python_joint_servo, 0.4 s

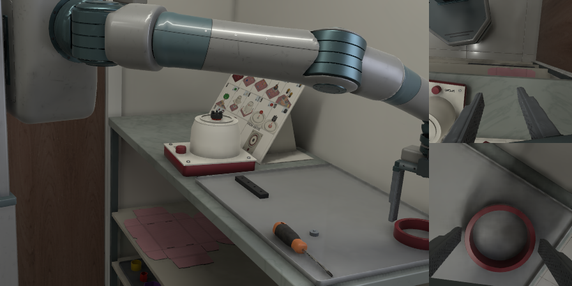R joints 90 53 -115 58 -76 70 -9, 670 -589 36, -1 0 -100, 19 -98 0, 128. L joints 138 61 -124 129 112 -83 61, 440 323 297, 1 -1 -100, -1 100 -1, 56. Torso joints 767. Base. Camera -430 -1273 554, 58 76 -28, 81 -59 5
right.servo_j([1.573, 0.932, -2.006, 1.004, -1.327, 1.213, -0.163])
right.gripper.move(0.128)
left.servo_j([2.402, 1.068, -2.168, 2.254, 1.951, -1.455, 1.057])
left.gripper.move(0.056)
torso.move(0.767)
base.move(0.000, 0.000, 0.000)

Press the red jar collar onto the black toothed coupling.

right.servo_j([1.544, 0.925, -2.003, 0.992, -1.325, 1.188, -0.168])
